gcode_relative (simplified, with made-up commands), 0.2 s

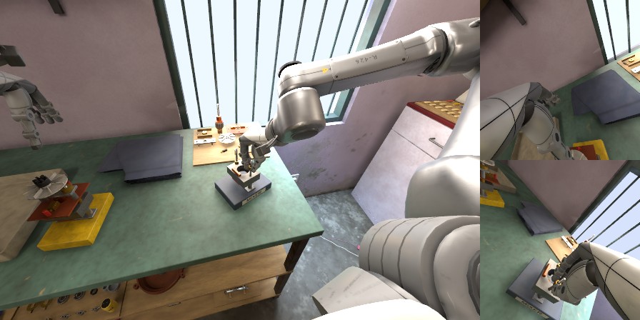R 466 -249 134, 4 0 -100, 98 17 4, 4, tips 17 38 134, 26 57 135, 7 60 135, -11 47 60. L 658 190 276, 0 0 -100, -100 0 0, 104, tips 9 10 133, 25 -112 135, 6 -113 135, -11 -113 131. Base. Head -27 41. Camera 130 -39 496, 67 -35 -65, -46 -89 0

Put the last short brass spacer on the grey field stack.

T1 G91 G1 X0.0 Y-0.1 Z-16.7 A-0.2 B0.0 C0.0 S0.0
